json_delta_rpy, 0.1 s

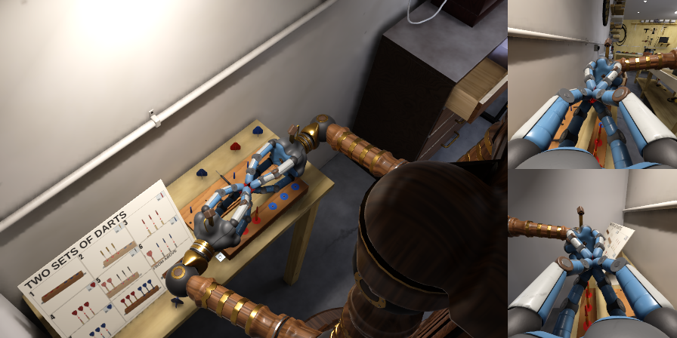R 541 37 228, 1 100 2, 68 1 -74, 4, tips 0 -12 178, 12 0 179, 0 12 178, -12 0 179. L 540 79 229, 27 -96 0, -64 -18 75, 6, tips 0 13 179, 12 0 179, 0 -12 179, -13 0 179. Base. Camera 46 575 1431, 37 -40 -84, -70 -71 3

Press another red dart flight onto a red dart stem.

{"right": {"grip": 0.00}, "left": {"position": {"x": 0.1, "y": 0.4, "z": 0.2}, "grip": 0.00, "index": {"index_x": 1.6, "index_y": 0.0, "index_z": 0.7}, "middle": {"middle_x": 0.3, "middle_y": -1.5, "middle_z": 0.4}, "ring": {"ring_x": -1.5, "ring_y": 0.5, "ring_z": 1.0}}}
